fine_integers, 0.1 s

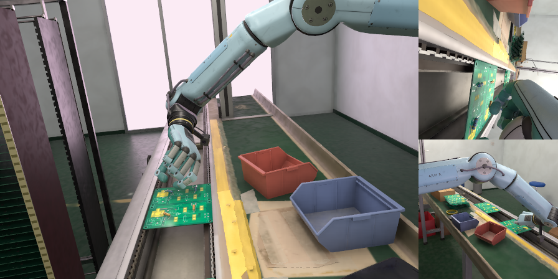R 778 454 19, 6 78 -62, -100 10 2, 21, tips 17 22 106, 17 72 107, 7 43 74, -10 40 66, -21 39 60. Camera 272 809 302, 68 -67 -30, -72 -69 -10
77827,45359,1913,-15872,17672,7853,2101,1706,2161,10593,1703,7191,10729,653,4332,7408,-1028,3976,6558,-2121,3929,5987

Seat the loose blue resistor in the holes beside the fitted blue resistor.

77889,45430,1308,-16544,16246,8800,2111,1701,2098,10673,1708,7179,10724,654,4351,7362,-1037,3978,6567,-2149,3926,5910
